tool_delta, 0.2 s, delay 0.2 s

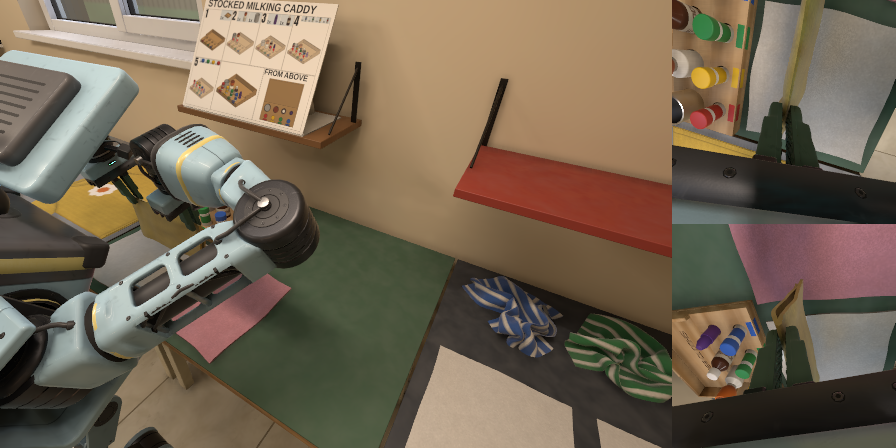R -311 431 601, -1 97 26, -48 22 -85, 6. L -496 431 704, 24 96 12, -49 22 -84, 6. Base. Camera 607, 3 57 82, 100 -5 0

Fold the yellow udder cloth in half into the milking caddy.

R467472479518498498501 L475470469519502504501
